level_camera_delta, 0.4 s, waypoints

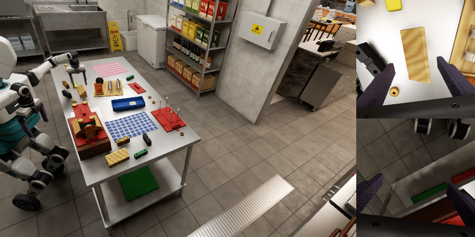R -735 843 844, 0 100 0, 9 0 100, 128. L -746 908 1458, 0 100 0, 84 0 54, 85. Base. Camera 1005, 6 63 77, 99 -10 0

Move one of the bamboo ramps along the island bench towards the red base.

L498572503499499500500
